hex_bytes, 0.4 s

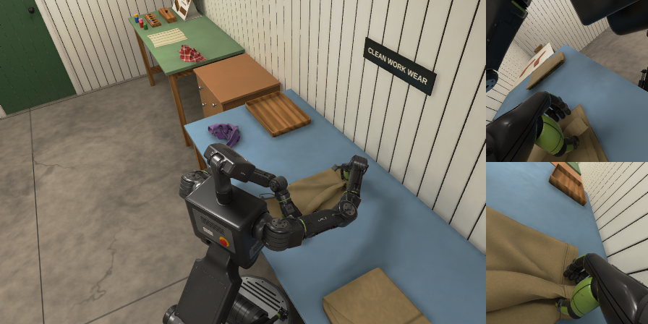R 389 1386 1341, 0 100 -7, -8 7 100, 42, tips 15 18 124, 21 75 125, 4 76 125, -13 76 122, -27 78 109. L 87 1394 1058, 5 99 -11, -43 12 90, 42, tips 15 -18 125, 21 -75 126, 4 -75 125, -13 -75 121, -28 -77 109. Base. Camera 1419, -6 67 74, 100 9 0

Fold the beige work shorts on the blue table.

7896BB81F8887FD83F8FC8008008008008008008008008008008008008008008008086C98298247FC7E4916800800800800800800800800800800800800800800800800800800
